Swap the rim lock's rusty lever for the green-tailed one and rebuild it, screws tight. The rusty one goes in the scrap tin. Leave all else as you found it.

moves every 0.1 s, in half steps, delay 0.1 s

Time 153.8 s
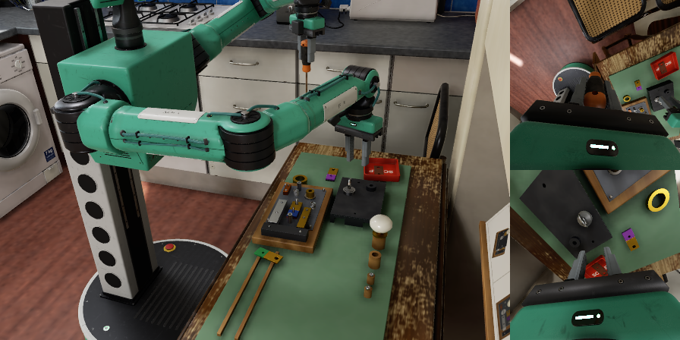C531 R560658511504600499430504571034e492604446 L536616602500600500555500417031e501588684

R434500413503550502500
R434500413502552504500
R432500412501552503500
R432500412502550501500e433500422
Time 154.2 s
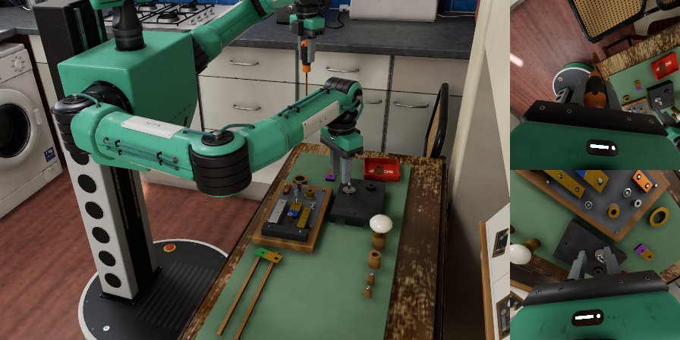C531 R545658490502600499465502594034e477605422 L536616602500600500555500417031e501588684

R434500413502550501500
R434498413502550501500
R431500414501550503500
R433500415501550503500
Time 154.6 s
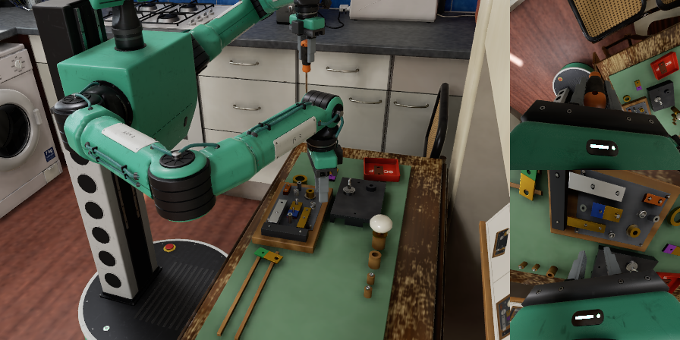C531 R531658472502600499501501600034e461605406 L536616602500600500555500417031e501588684

R433500415502550501500e415500444
R434498413502550501500e410496448 Le505500496
R436502417502548501500e415498458
R441510425501544503500
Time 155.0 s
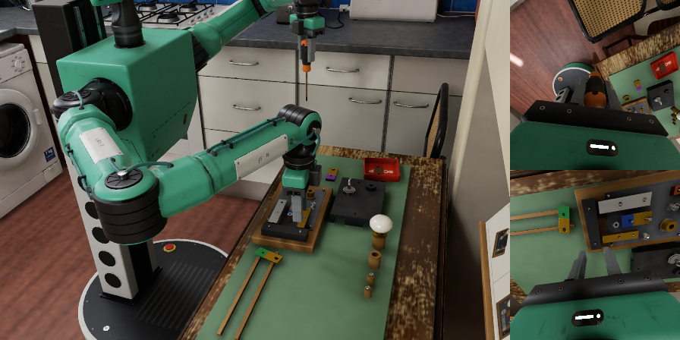C531 R519658456501600500534500594034e446604397 L536616601500600500555500417031e501588684

R455520443502534501500
R470538462500522500500
R486540481500510500500
R494532494499504502500
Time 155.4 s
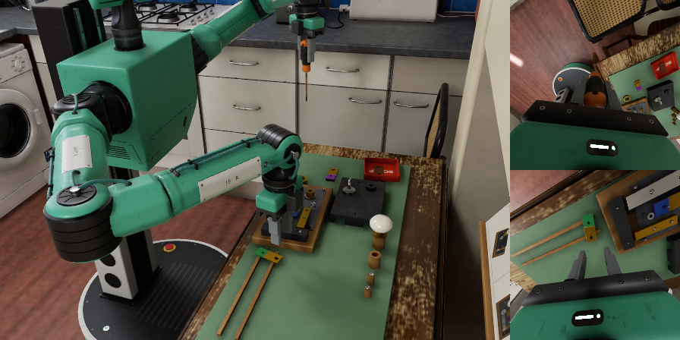C531 R509664443500600500557500582034e431608391 L536616601500600500555500417031e501589684

R497516501
hold
hold
hold
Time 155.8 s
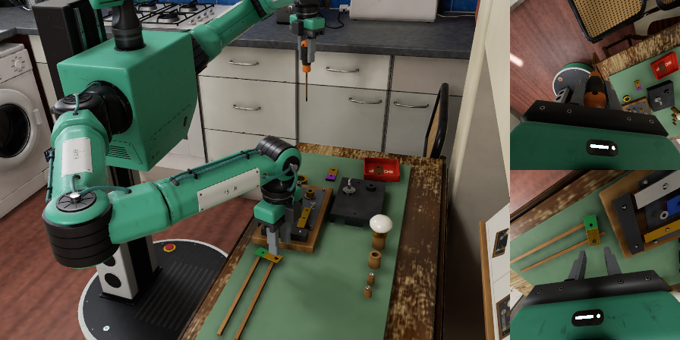C531 R508667443500600500558500581034e431609391 L536616601500600500555500417031e501589684

R500498500
hold
R502500501
hold
hold
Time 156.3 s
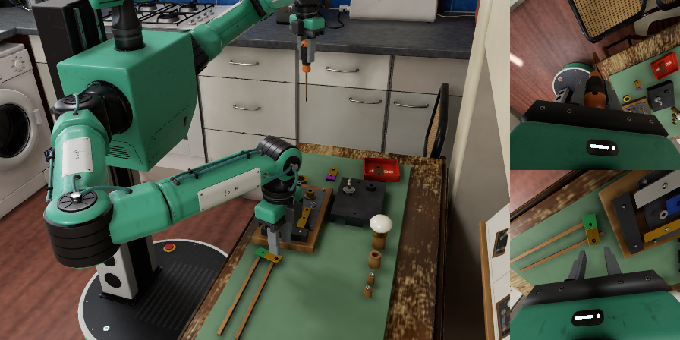C531 R509668443500600500558500581034e431609391 L536616601500600500555500417031e501589684

hold
R498506499
R498518499501500498500
R498532499
R496540500
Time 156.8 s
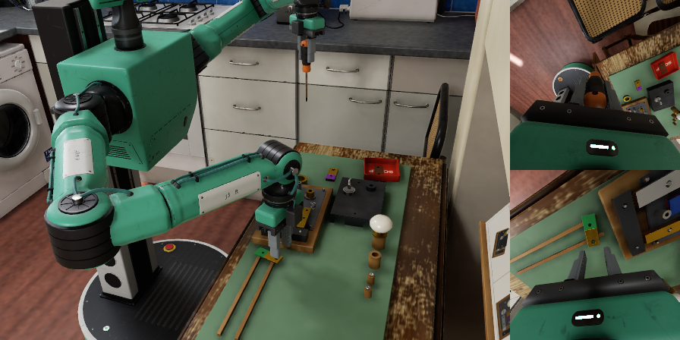C531 R509671443500600500558500581034e431611391 L536616601500600500555500417031e501589684

R497534501
R497522501
hold
hold
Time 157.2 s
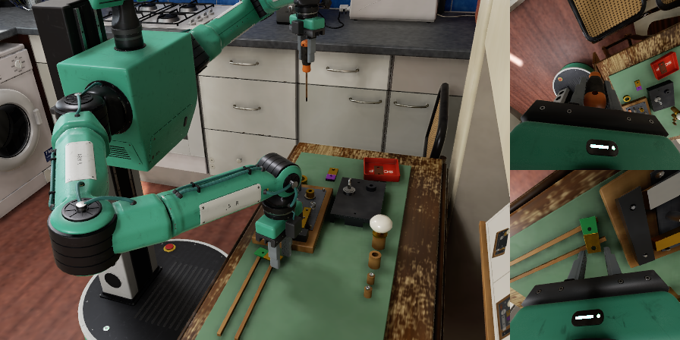C531 R508677443500600500558500581034e431613391 L536616601500600500555500417031e501589684

hold
R498498499500500500466
hold
hold
hold
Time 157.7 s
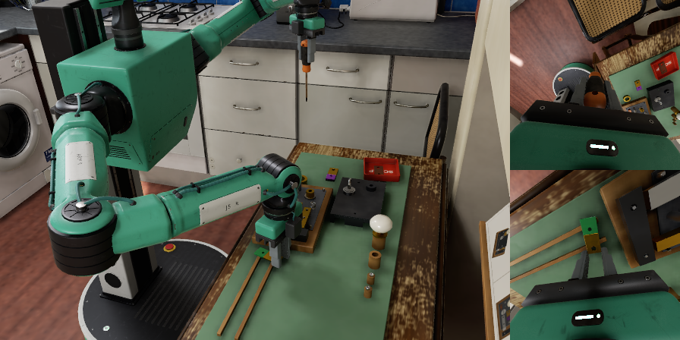C531 R508677443500600500558500581024e431613391 L536616601500600500555500417031e501589684

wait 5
R497500501
hold
hold
R497484501
R499468502500498500500
R500450507500492500500e506476502 Le501496498
R502444515500482500500
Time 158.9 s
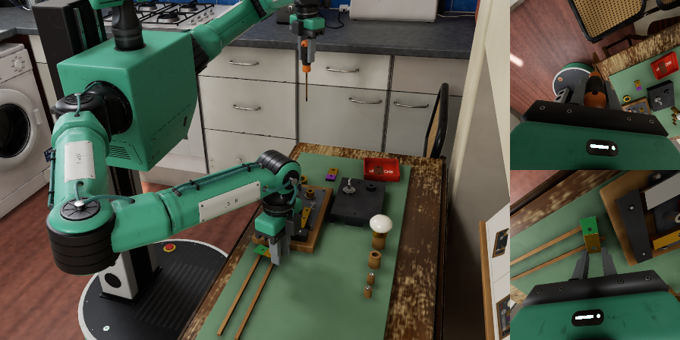C531 R508673443500600500557500582024e431611391 L536616601500600500555500417031e501588684

R505456529500468500500
R508478543500454500500
R513492551500446500500
R512496552500442500500
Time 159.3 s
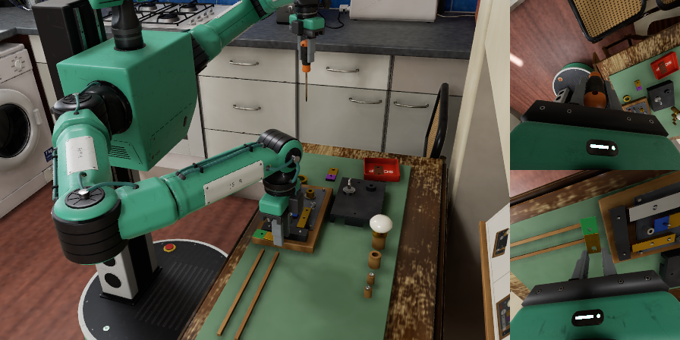C531 R510665450500600500533500594024e438608394 L536616601500600500555500417031e501588684

R511498554500440500500e547498520
R511498554500440500500e546494524
R512498555501442498500e547498523
R513498554501442498500e544502523
